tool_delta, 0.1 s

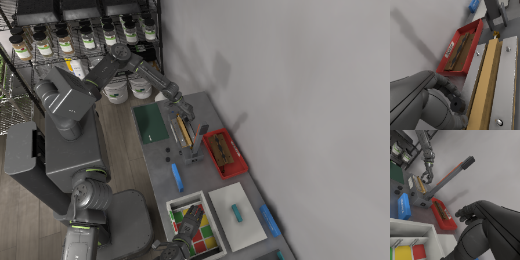R 42 937 266, 17 89 42, 34 -45 83, 81, tips 13 -11 103, 18 89 104, 3 89 105, -11 90 102, -24 88 86. L 21 1045 847, -1 100 1, -95 -1 31, 31, tips 12 -18 104, 20 -61 105, 5 -61 105, -8 -34 54, -18 -33 47. Base. Camera 1978, 5 80 59, 100 -7 0

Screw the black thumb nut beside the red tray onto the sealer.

R500500500t500500500i500500500m500500500r500500500l500500500 L500499500501501452501t502501500i500500500m500500500r500500501l501500501 B500500500
